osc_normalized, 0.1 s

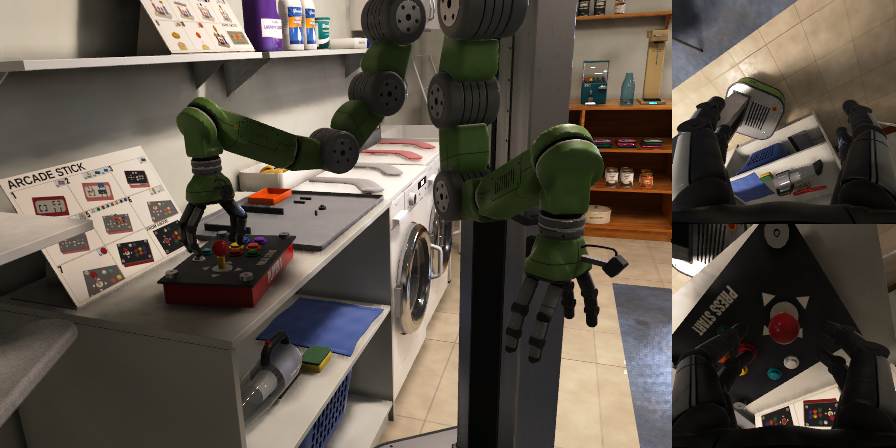R 534 -71 109, 0 0 -100, 92 40 0, 80, tips 18 -48 147, 18 48 147, -18 47 147, -18 -47 147. L 86 439 75, 0 0 -100, 92 39 0, 126, tips 18 74 147, 18 -74 147, -18 -74 147, -18 74 147. Base. Camera 568 1067 477, -24 -93 -29, -96 27 -5

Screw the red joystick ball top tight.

[-0.053, 0.041, 0.078, 0.000, 0.000, 0.000, -0.27, 0.000, 0.000, 0.000, 0.000, 0.000, 0.000, 0.000, 0.000, 0.000, 0.000, 0.000, 0.000, 0.000, 0.000, 0.000, 0.000, 0.000, 0.000, -1.00, 0.000, 0.000, 0.000, 0.000, 0.000, 0.000, 0.000, 0.000, 0.000, 0.000, 0.000, 0.000, 0.000, 0.000, 0.000]
